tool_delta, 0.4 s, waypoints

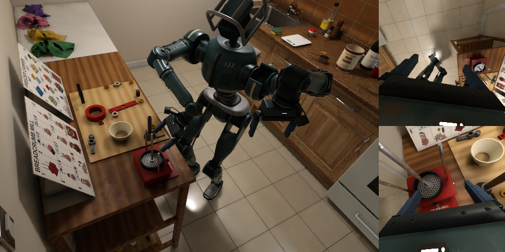R -47 844 745, -66 71 -25, -34 1 94, 107. L 316 556 553, 0 100 0, -100 0 -7, 110. Base. Camera 989, 7 71 71, 99 -10 0

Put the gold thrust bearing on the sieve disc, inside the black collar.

R529642449464500536469 L500500500 B500500500
